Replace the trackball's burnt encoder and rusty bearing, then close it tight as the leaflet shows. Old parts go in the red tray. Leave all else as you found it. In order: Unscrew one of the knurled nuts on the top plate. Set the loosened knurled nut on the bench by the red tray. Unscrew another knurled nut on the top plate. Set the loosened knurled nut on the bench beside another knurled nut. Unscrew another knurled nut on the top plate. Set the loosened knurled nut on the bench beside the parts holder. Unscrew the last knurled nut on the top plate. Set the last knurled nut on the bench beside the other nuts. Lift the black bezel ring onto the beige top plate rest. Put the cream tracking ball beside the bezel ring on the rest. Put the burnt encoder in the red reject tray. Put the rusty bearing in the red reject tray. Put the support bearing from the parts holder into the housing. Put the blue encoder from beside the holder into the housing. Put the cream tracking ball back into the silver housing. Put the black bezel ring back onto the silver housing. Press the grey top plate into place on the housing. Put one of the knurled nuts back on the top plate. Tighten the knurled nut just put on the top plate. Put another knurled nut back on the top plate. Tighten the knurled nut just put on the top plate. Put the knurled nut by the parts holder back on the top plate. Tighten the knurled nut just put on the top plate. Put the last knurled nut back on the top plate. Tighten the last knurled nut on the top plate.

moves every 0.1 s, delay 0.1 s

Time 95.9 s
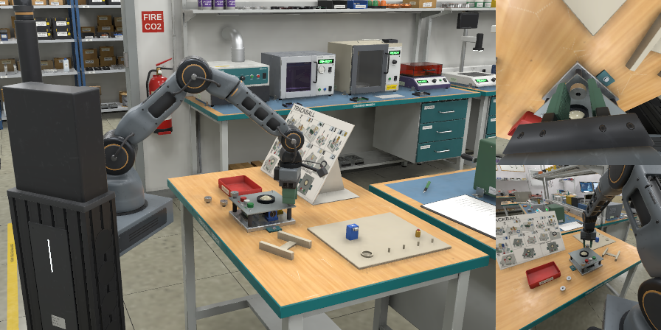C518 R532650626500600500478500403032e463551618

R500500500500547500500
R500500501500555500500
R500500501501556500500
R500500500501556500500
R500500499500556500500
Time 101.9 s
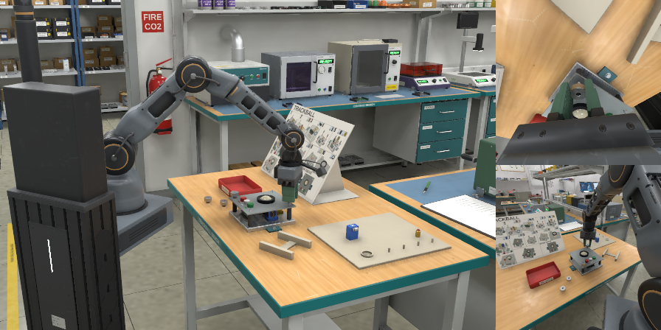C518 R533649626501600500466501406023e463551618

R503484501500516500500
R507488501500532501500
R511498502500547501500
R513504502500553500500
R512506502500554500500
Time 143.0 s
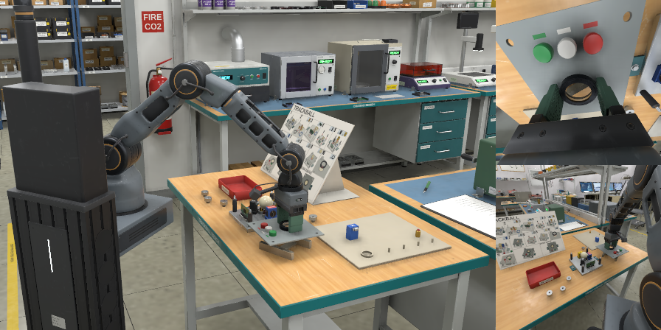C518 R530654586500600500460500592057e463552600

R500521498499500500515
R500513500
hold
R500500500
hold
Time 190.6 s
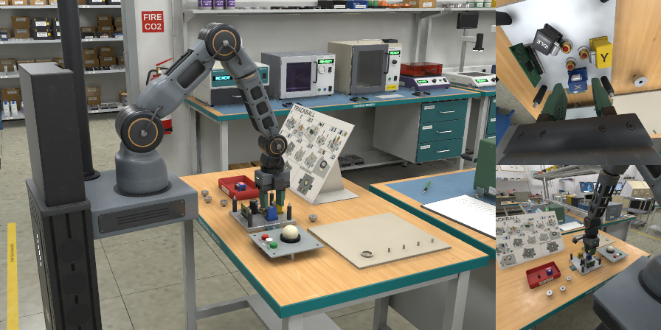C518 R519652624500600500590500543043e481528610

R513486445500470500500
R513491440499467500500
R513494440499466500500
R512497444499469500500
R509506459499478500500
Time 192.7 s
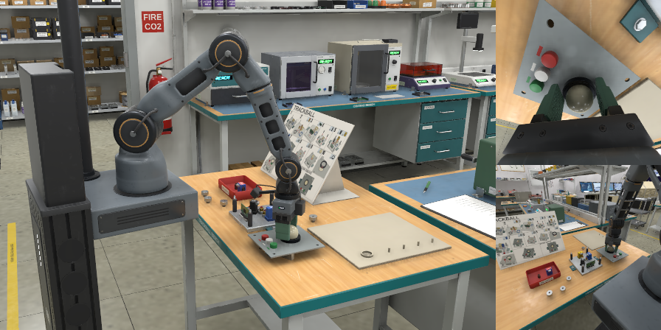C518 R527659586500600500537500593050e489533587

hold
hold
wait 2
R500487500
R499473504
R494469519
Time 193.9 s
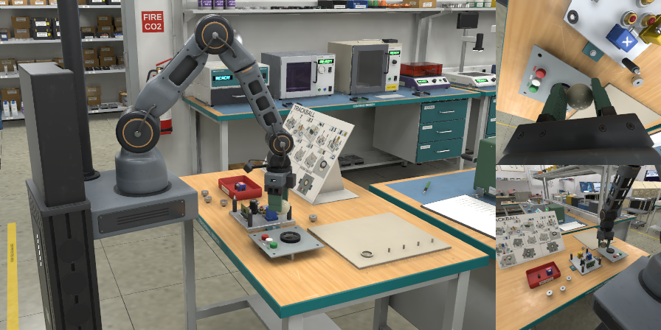C518 R521645606500600499537500593043e478522598

R482497559
R484500554
R489510538
R494519521
R498515508
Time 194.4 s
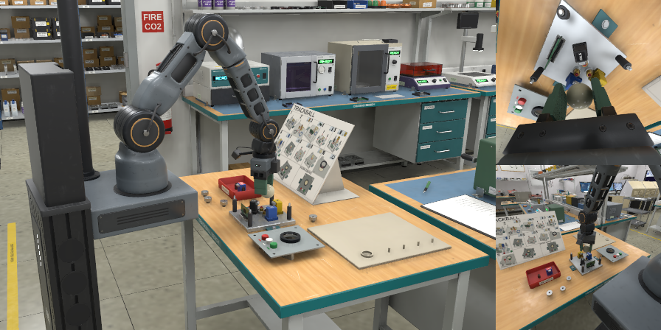C518 R512645634500600499537500593043e473523613

hold
hold
hold
R500507500
R500514500
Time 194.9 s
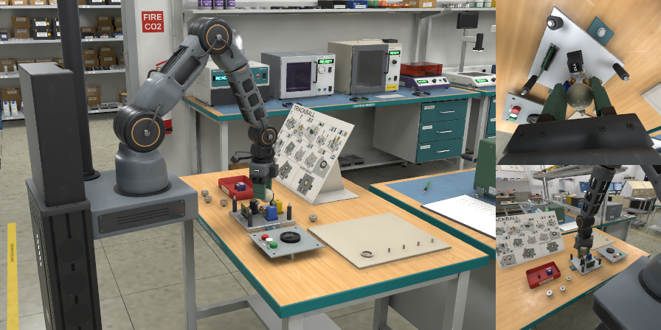C518 R512649636500600500537500593043e475525615

R500517500
R500515500500499500512
R500508500
R500503500500500500500
hold
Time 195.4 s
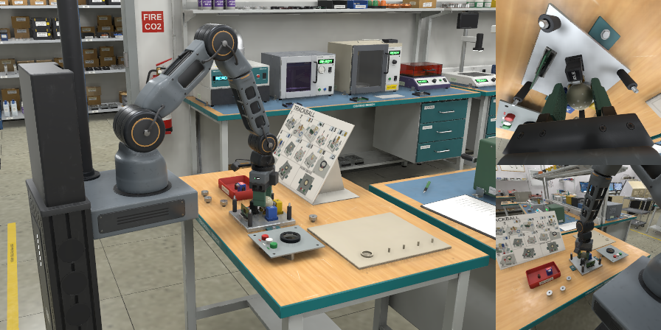C518 R512655636500600500536500593043e479529618

hold
hold
hold
hold
R500488500
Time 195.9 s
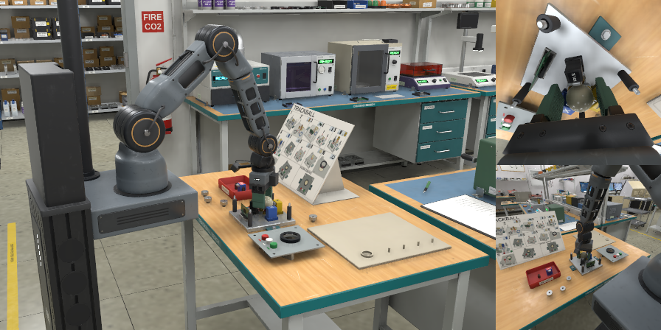C518 R512656636500600500537500593055e479530618

R500476498500499500500
R503469489500495500500
R508471478500491500522
R513484463500485500500
R517498451499479500500
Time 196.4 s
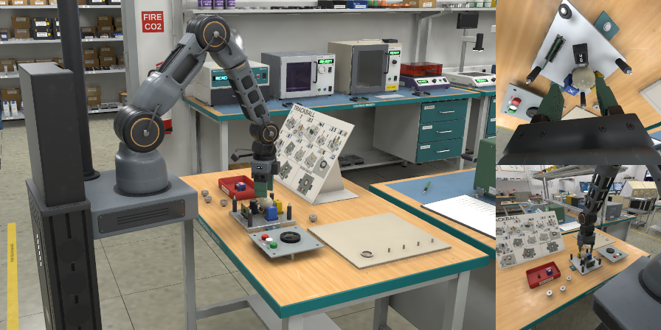C518 R513644632500600500530500595055e473522611

R519506447499477500500
R519508446500476500500
R519508445500476500500
R519509446499476500500
R518512450499478499500
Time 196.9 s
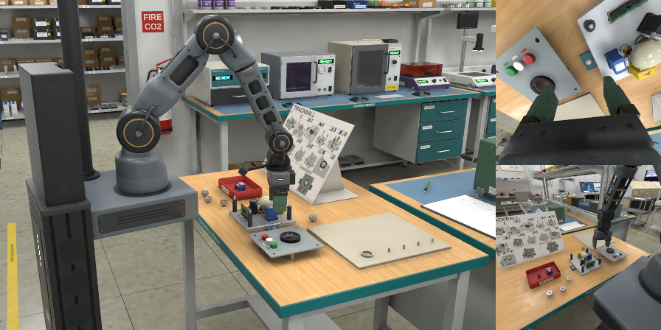C518 R523646604500600501488499599077e480523597

R516515455499481499500
R511519470499487500500
R505521486499494500500
R502515496
hold
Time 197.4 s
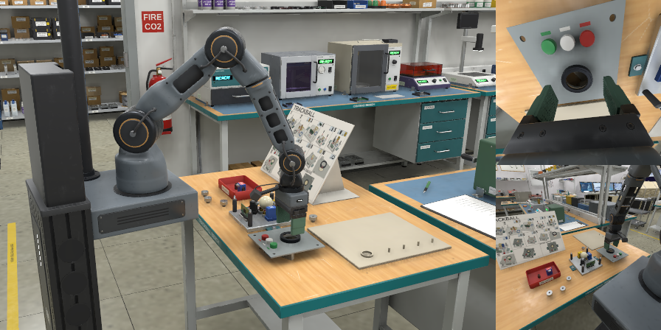C518 R530654585499600500460499592077e488531587

hold
R500500500500499500500
hold
R500500500500500500500
R500501500
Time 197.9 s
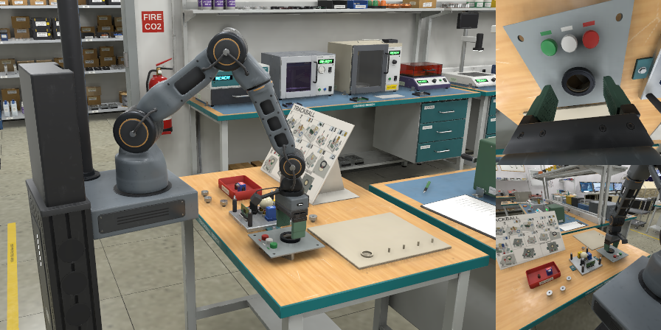C518 R530656585500600500459500591077e489532586

R500506500
R500511500
R500513500
R500511500
R500506500
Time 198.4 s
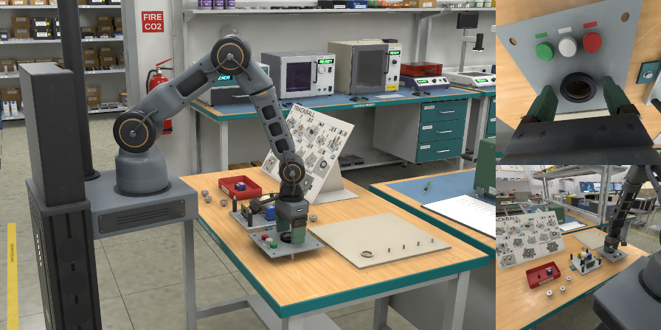C518 R530660585500600500460500592077e491534586

hold
hold
R500500500500500500473
hold
hold
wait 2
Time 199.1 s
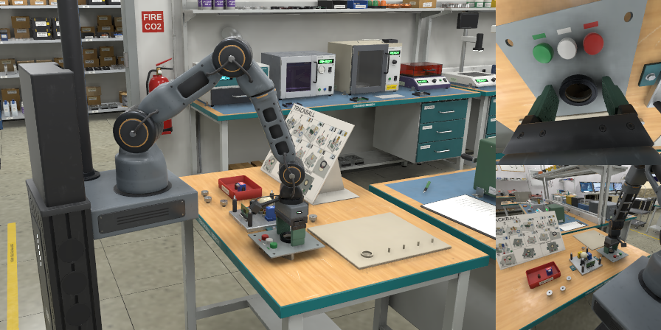C518 R530661585500600500460500592069e492536586

hold
hold
hold
R500500500500500500492
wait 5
R500486502
R499471505
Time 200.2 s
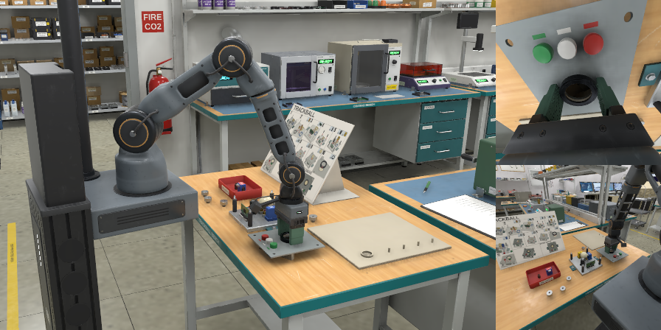C518 R530661585500600500460500592057e492536586

R494464518
R489465533
R486475549
R483486557
R482492561
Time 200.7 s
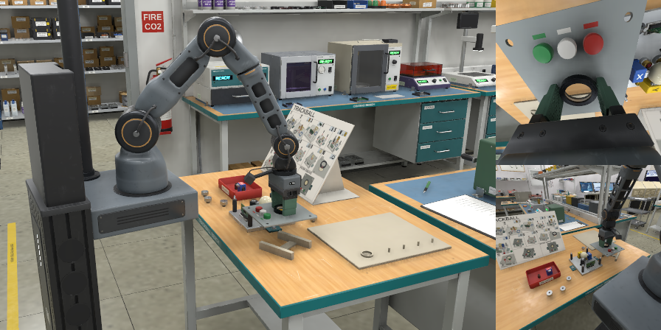C518 R525645601500600500460500592057e481524594

R481492562
R481494560
R483498555
R488508539
R494517521
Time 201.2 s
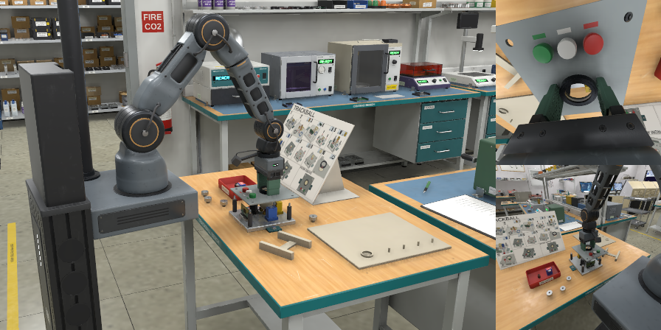C518 R515643632500600499460501592057e474522610

R498514508
hold
hold
hold
hold
hold
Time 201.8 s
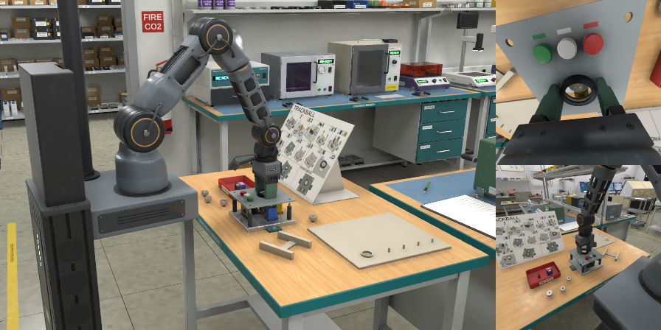C518 R514648635500600500460500592057e476525614

R500503500
R500506499
R500507499
R500505500
R500503500
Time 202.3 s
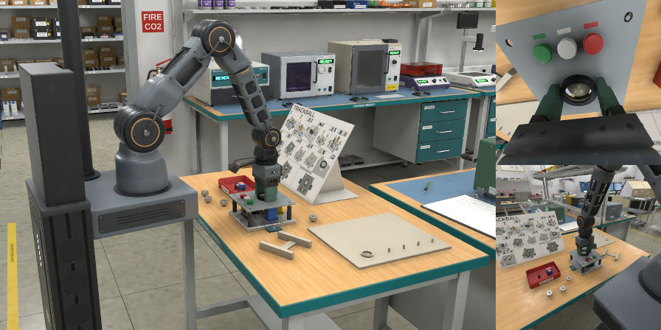C518 R514651635500600500460500592057e477526615

hold
R500499500
hold
R500499500
R500501500
R500503500
R500504500
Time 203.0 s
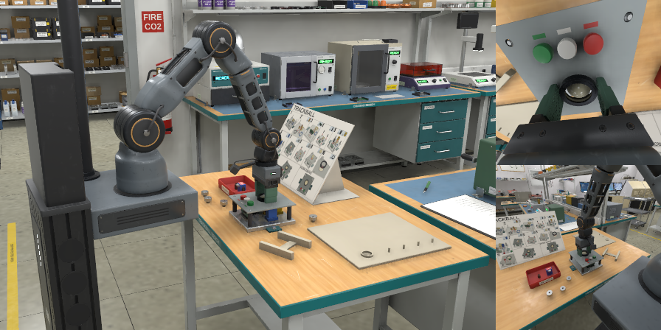C518 R514651635500600500460500592057e478527615

R500504500
hold
R500502500500500500515
hold
hold
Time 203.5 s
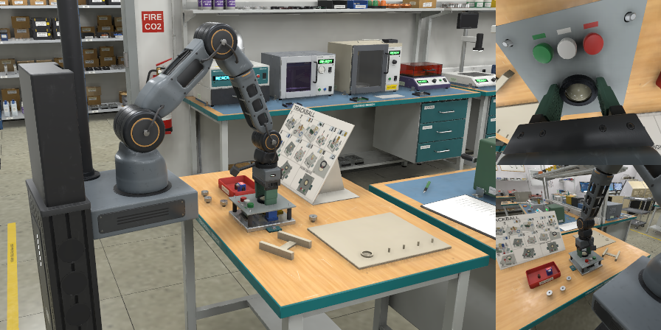C518 R514653635500600500460500592057e479528616

hold
hold
hold
hold
hold
R499489500
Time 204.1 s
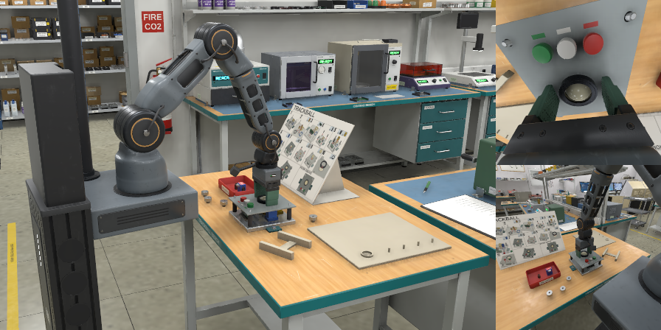C518 R514653635500600500460500592072e479528616

R497478502500497500500
R485476511500483500500
R472483521500468500466
R463496529500458500500
R457507534500451500500
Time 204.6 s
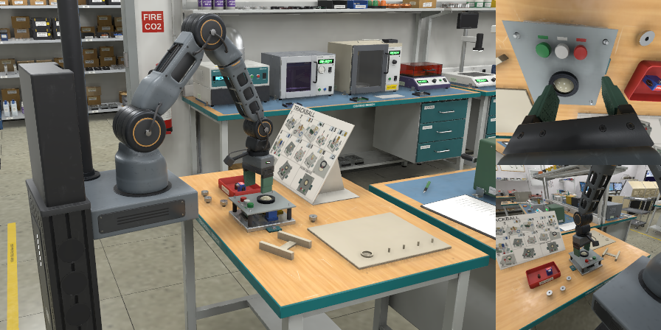C518 R506644641500600500432500574072e471522616

R454512535500448500500
R455513535500448500500
R461519530500455500500
R469526524500465500500
R481529515501478501500
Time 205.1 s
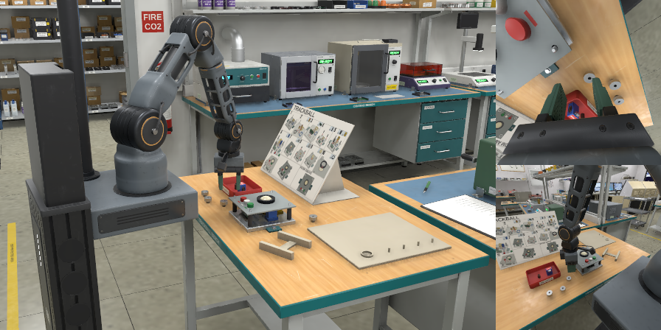C518 R483652658501600499400501493041e462524629

R492526506501490501500
R498516501
hold
hold
R500500500
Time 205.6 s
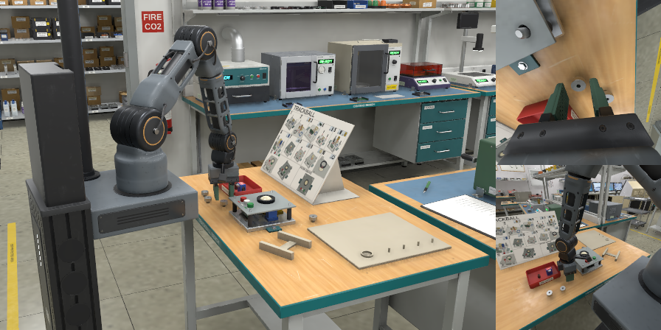C518 R480661661500600500402500479038e463531637

R500501500
R500506500
R500510500
R500511500
R500510500
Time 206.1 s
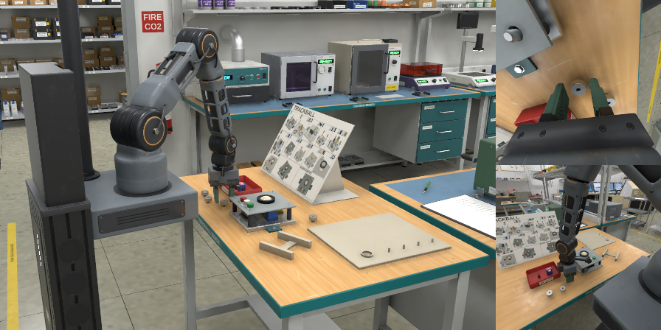C518 R480664661500600500402500479038e464533638

hold
R500502500
hold
R500500500500500500478
hold
hold
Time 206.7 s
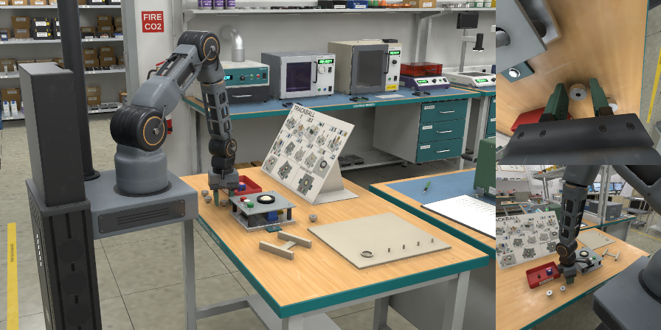C518 R480666661500600500402500479038e465535640

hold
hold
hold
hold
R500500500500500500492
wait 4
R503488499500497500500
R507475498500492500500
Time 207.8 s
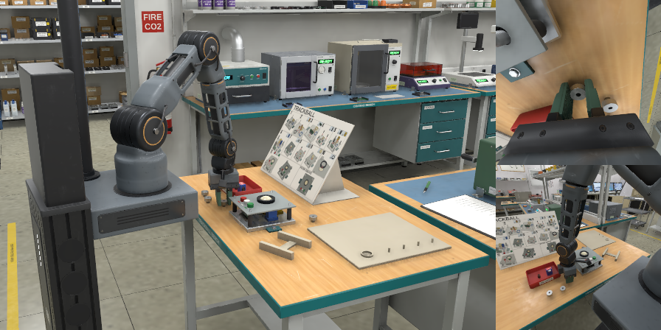C518 R480666661500600500402500479023e465535640

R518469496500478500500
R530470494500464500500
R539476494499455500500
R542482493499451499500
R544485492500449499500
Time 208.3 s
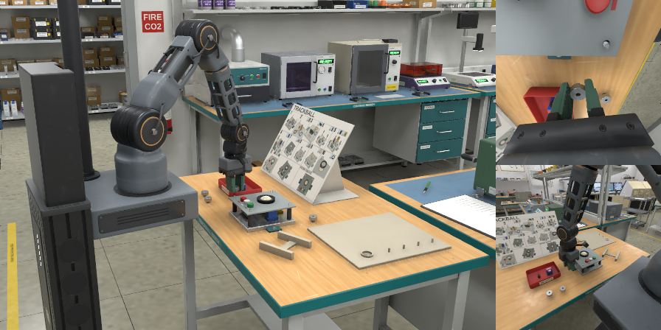C518 R492652659499600500423500436023e466526630

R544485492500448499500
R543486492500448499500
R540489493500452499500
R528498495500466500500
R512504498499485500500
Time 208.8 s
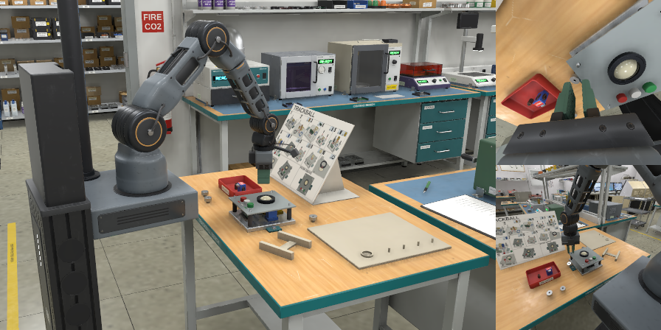C518 R515644655500600501507501400015e473527623

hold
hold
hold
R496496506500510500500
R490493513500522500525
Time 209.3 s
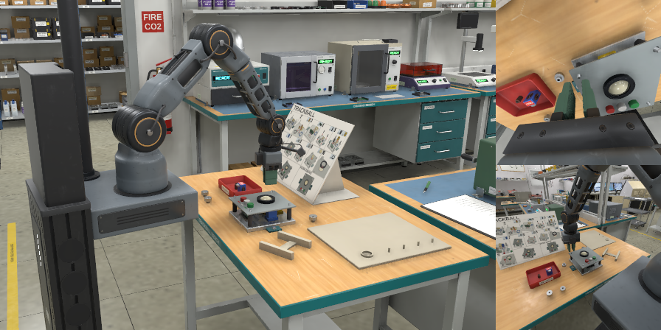C518 R518645655500600500521500402015e475529623

R484501521500535500500
R481513526500544500500
R483524524501540500500
R487530518501530500500
R493529510500518500500
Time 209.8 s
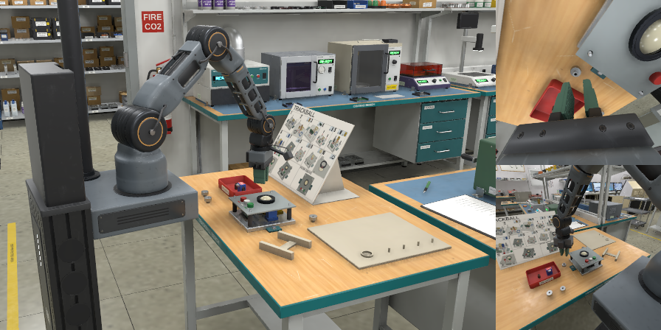C518 R510649665500600500460500408023e472532630

R497524504500507500500
R500513500
R500504499
hold
hold
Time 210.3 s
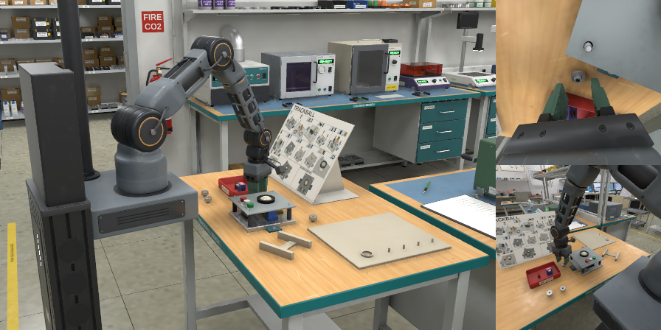C518 R508659668500600500446500416040e475538635

R500508500
R500517500
R500520499
R500517499
R500510500
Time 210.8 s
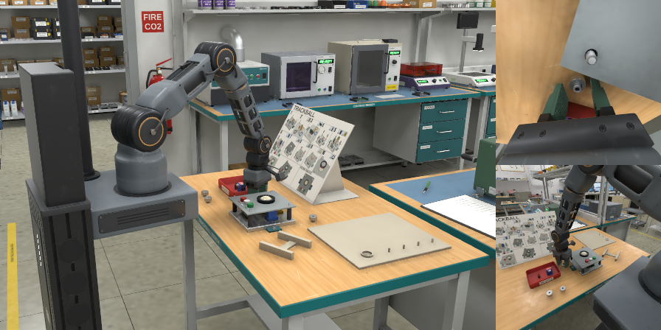C518 R508666668500600500446500416040e477542637

hold
hold
R500499499500500500475
hold
R500500500
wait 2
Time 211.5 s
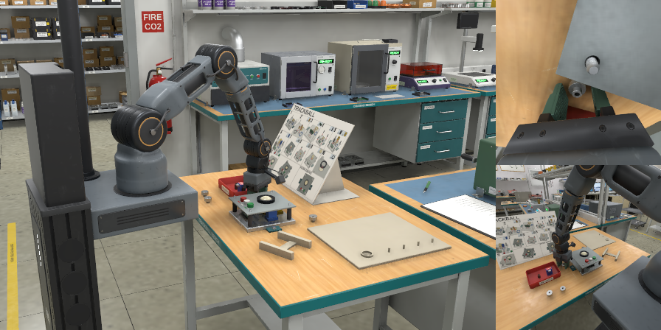C518 R508667668500600500446500416038e477544637

hold
hold
hold
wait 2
R501485499500502500500
R502469497500505500500
